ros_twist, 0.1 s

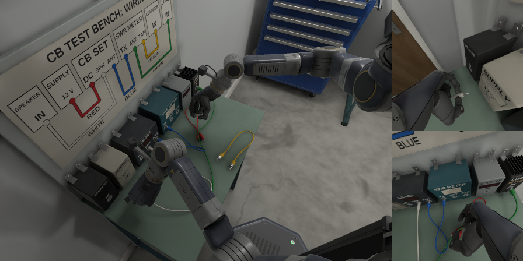R 525 -198 950, -13 70 -70, 82 -31 -47, 12, tips 17 28 106, 17 66 108, 6 43 74, -10 40 66, -21 39 60. L 570 118 897, 37 -17 -91, -3 -98 17, 0, tips 18 -35 106, 23 -55 107, 6 -45 63, -11 -43 56, -22 -42 51. Base. Camera 270 278 1602, 29 -53 -80, -88 -47 -1

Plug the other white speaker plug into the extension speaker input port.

right_twist: {linear: {x: 0.000, y: 0.000, z: 0.000}, angular: {x: 0.00, y: 0.00, z: 0.00}}
right_gripper: {position: 0.012}
right_thumb: {thumb_x: 0.000, thumb_y: 0.000, thumb_z: 0.000}
right_index: {index_x: 0.000, index_y: 0.000, index_z: 0.000}
right_middle: {middle_x: 0.000, middle_y: 0.000, middle_z: 0.000}
right_ring: {ring_x: 0.000, ring_y: 0.000, ring_z: 0.000}
right_little: {little_x: 0.000, little_y: 0.000, little_z: 0.000}
left_twist: {linear: {x: -0.029, y: 0.099, z: -0.010}, angular: {x: -0.41, y: 0.37, z: 0.37}}
left_gripper: {position: 0.000}
left_thumb: {thumb_x: 0.000, thumb_y: 0.000, thumb_z: 0.000}
left_index: {index_x: 0.000, index_y: 0.000, index_z: 0.000}
left_middle: {middle_x: 0.000, middle_y: 0.000, middle_z: 0.000}
left_ring: {ring_x: 0.000, ring_y: 0.000, ring_z: 0.000}
left_little: {little_x: 0.000, little_y: 0.000, little_z: 0.000}
cmd_vel: {linear: {x: 0.000, y: 0.000}, angular: {z: 0.00}}
